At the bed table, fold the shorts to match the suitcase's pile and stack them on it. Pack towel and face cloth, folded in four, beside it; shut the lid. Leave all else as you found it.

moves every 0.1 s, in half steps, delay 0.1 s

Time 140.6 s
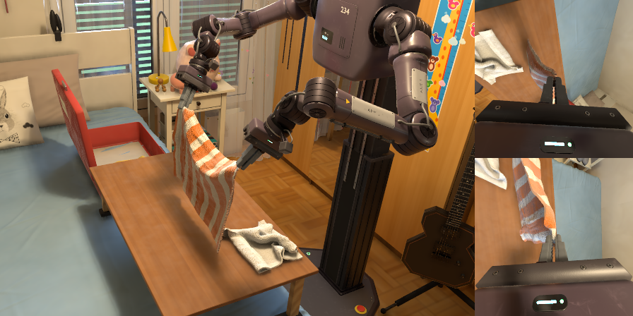C529 R464658614470577444428443460004e512616720 L510658530443582506418445486004e619627529

B500439502
B500439502
B499442502
B499446502
B500451502
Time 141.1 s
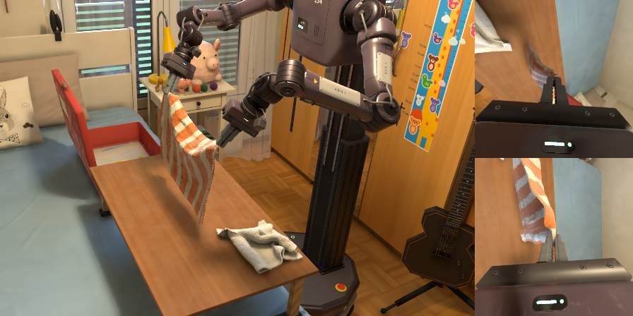C529 R447659645471577444429443459004e493616754 L494658562444582505418445485004e603627564

B500457502
B500465501
B500473501
B500481501
B499491501
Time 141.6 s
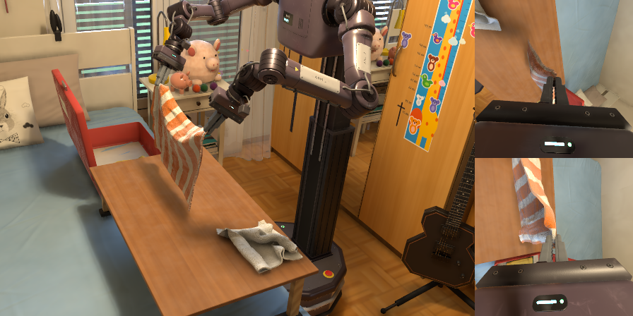C529 R439659659471577443429443459004e485616767 L487658577443582505418445485004e595627578

hold
hold
hold
hold
hold
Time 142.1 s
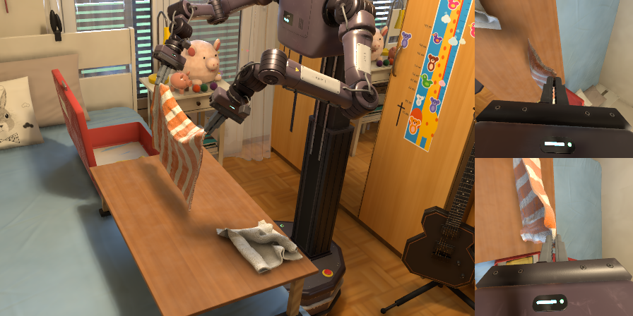C529 R439658659471577444429443458004e484616769 L487658576443582505418445484004e595627580

hold
hold
hold
hold
hold
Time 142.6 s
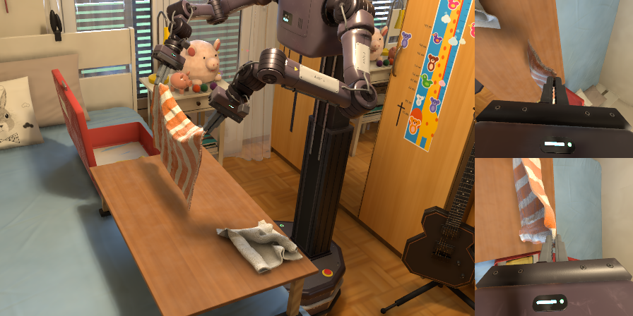C529 R439658660471577443429443459004e484616769 L487658577443582505418445485004e595627580

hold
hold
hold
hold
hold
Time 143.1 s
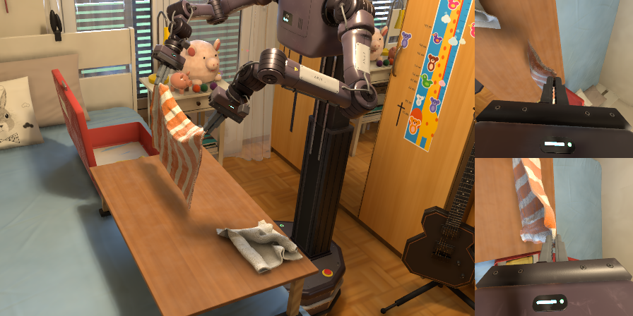C529 R439658660471577443429443459004e484616769 L487658577443582505418445485004e595627580

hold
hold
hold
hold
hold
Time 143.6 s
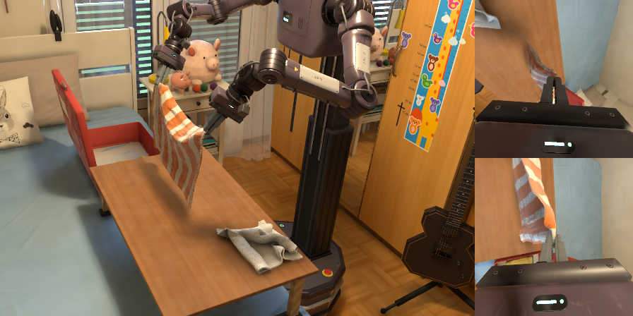C529 R439658660471577443429443459004e484616769 L487658577443582505418445485004e595627580

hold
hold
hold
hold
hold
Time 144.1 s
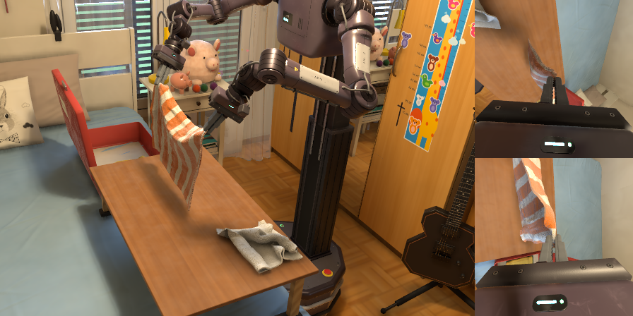C529 R439658660471577443429443459004e484616769 L487658577443582505418445485004e595627580

R521504522498502506500 L519504518494502505500
R540510541495504514500 L535510534489504509500
R550512547493504517500 L546512542486506512500
R551512546491504516500 L547510541486506512500
R550514540492506514500 L546516535487504511500
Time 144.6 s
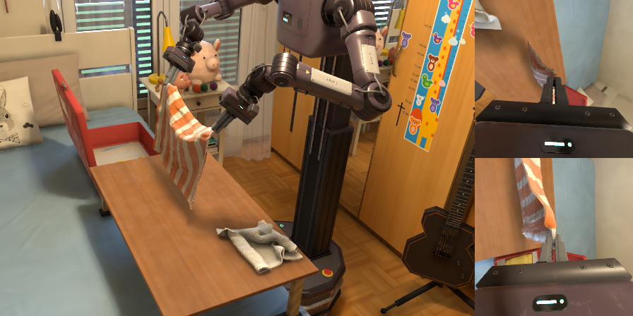C529 R447661667463572442434435462004e490614780 L494661584438578501422438492004e606629583

R551516536495504514500 L547520531489504509500
R557520533497502508500 L554522531491502506500
R565522536 L563522535
R567522537 L567522537
R563524535499500502500 L564524538
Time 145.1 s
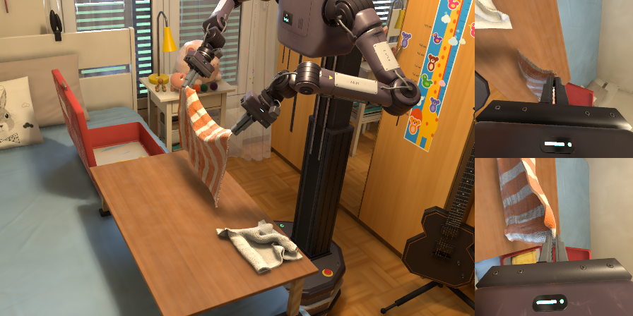C529 R463666677456568441437430466004e499604794 L509666593434575496425433498004e628627590

R545530527 L549532527501500498500
R526536516501500498500 L528540515502500497500
R502550501503500492500 L503552502505500493500
R487562491505500489500 L486562492508500489500
R474560484506500487500 L474558484508500486500
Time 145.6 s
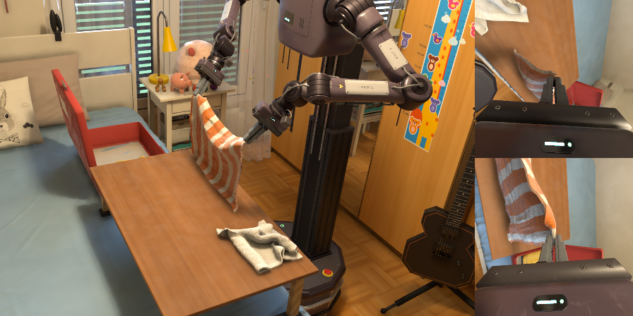C529 R470677682459570442435432465004e502603797 L517678597436577498423436497004e638626597

R468550482508500486500 L470550484508500486500
R465542480509500484500 L465544480508500486500
R459538478510500485500 L460540477508500486500
R454536475509500487500 L455536473508500486500
R451536473508500486500 L452536471508500486500
